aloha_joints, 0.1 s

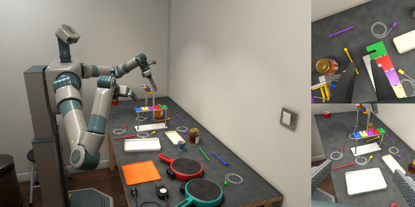R joints 17 54 32 144 -64 90 -2, 368 -260 420, 34 77 -54, 91 -42 -2, 128. L joints 70 46 -53 113 -115 99 48, 660 259 310, 42 -7 -90, -14 -99 1, 32. Torso joints 776. Base. Camera 268 -1540 836, 20 92 -33, 98 -21 0
[1.227, 0.795, -0.926, 1.974, -2.004, 1.734, 0.829, 0.25, 0.294, 0.944, 0.557, 2.514, -1.113, 1.568, -0.029, 1.00, 0.776, 0.000, 0.000, 0.000]

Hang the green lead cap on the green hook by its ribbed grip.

[1.228, 0.795, -0.927, 1.976, -2.004, 1.737, 0.832, 0.25, 0.291, 0.943, 0.561, 2.515, -1.110, 1.570, -0.029, 1.00, 0.776, 0.025, -0.052, -0.087]
